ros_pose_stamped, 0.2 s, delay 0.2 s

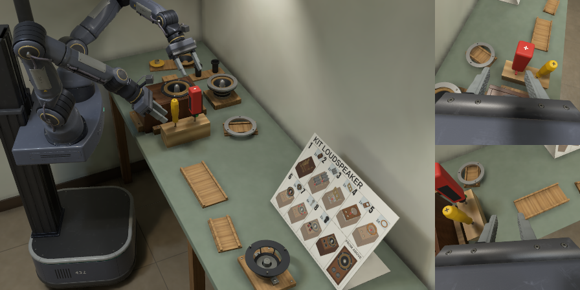R 439 -228 1019, 68 1 -73, 1 -100 0, 36. L 552 23 1054, 38 -61 -70, -85 -53 0, 64. Base. Camera 502 -1731 2109, 7 77 -63, 100 -9 0
right_pose: {position: {x: 0.4385, y: -0.2285, z: 1.0192}, orientation: {x: -0.930, y: -0.003, z: -0.368, w: 0.002}}
right_gripper: {position: 0.0364}
left_pose: {position: {x: 0.5522, y: 0.0226, z: 1.0542}, orientation: {x: 0.806, y: -0.447, z: 0.340, w: 0.189}}
left_gripper: {position: 0.0638}
base: {forward: 0.0000, left: 0.0000, turn_left: 0.000}

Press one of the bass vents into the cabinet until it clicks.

right_pose: {position: {x: 0.4385, y: -0.2285, z: 1.0193}, orientation: {x: -0.930, y: -0.003, z: -0.368, w: 0.002}}
left_pose: {position: {x: 0.5641, y: 0.1029, z: 1.0280}, orientation: {x: 0.864, y: -0.320, z: 0.364, w: 0.137}}
base: {forward: -0.0001, left: -0.0001, turn_left: 0.000}
